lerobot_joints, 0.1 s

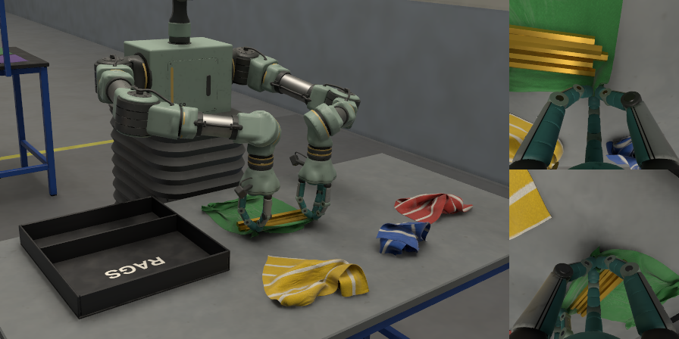R joints 90 20 -97 86 -121 99 41, 542 -77 39, 1 0 -100, -100 10 -1, 1, tips 0 -4 147, 7 7 146, -11 5 145. L joints 78 20 -78 82 -142 119 140, 557 91 39, 0 0 -100, -51 86 0, 1, tips 0 9 146, 9 -5 147, -5 -3 148. Torso joints 344. Base. Camera 1580 -873 655, -75 56 -34, 59 81 4
{"right_j1.pos": 89.5, "right_j2.pos": 20.3, "right_j3.pos": -96.7, "right_j4.pos": 85.7, "right_j5.pos": -121.0, "right_j6.pos": 99.4, "right_j7.pos": 40.5, "right_grip.pos": 1, "right_thumb_x.pos": 0.0, "right_thumb_y.pos": -3.6, "right_thumb_z.pos": 146.9, "right_index_x.pos": 6.9, "right_index_y.pos": 6.8, "right_index_z.pos": 146.2, "right_middle_x.pos": -11.1, "right_middle_y.pos": 5.4, "right_middle_z.pos": 145.5, "left_j1.pos": 78.3, "left_j2.pos": 20.3, "left_j3.pos": -77.7, "left_j4.pos": 81.9, "left_j5.pos": -142.1, "left_j6.pos": 118.5, "left_j7.pos": 140.1, "left_grip.pos": 0, "left_thumb_x.pos": 0.0, "left_thumb_y.pos": 8.6, "left_thumb_z.pos": 146.1, "left_index_x.pos": 8.6, "left_index_y.pos": -5.1, "left_index_z.pos": 146.9, "left_middle_x.pos": -5.5, "left_middle_y.pos": -3.1, "left_middle_z.pos": 147.6, "t1.pos": 344.3, "forward.pos": 0.0, "left.pos": 0.0, "turn_left.pos": 0.0}

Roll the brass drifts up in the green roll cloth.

{"right_j1.pos": 89.7, "right_j2.pos": 20.4, "right_j3.pos": -96.7, "right_j4.pos": 85.7, "right_j5.pos": -120.9, "right_j6.pos": 99.6, "right_j7.pos": 40.3, "right_grip.pos": 22, "right_thumb_x.pos": 0.0, "right_thumb_y.pos": 22.1, "right_thumb_z.pos": 127.9, "right_index_x.pos": -23.5, "right_index_y.pos": -12.9, "right_index_z.pos": 119.9, "right_middle_x.pos": 18.8, "right_middle_y.pos": -10.9, "right_middle_z.pos": 122.1, "left_j1.pos": 78.4, "left_j2.pos": 20.3, "left_j3.pos": -77.8, "left_j4.pos": 81.9, "left_j5.pos": -142.1, "left_j6.pos": 118.6, "left_j7.pos": 140.1, "left_grip.pos": 23, "left_thumb_x.pos": 0.0, "left_thumb_y.pos": -16.0, "left_thumb_z.pos": 129.7, "left_index_x.pos": -21.9, "left_index_y.pos": 12.4, "left_index_z.pos": 120.2, "left_middle_x.pos": 26.8, "left_middle_y.pos": 15.7, "left_middle_z.pos": 118.1, "t1.pos": 344.3, "forward.pos": 0.2, "left.pos": 0.0, "turn_left.pos": 0.0}
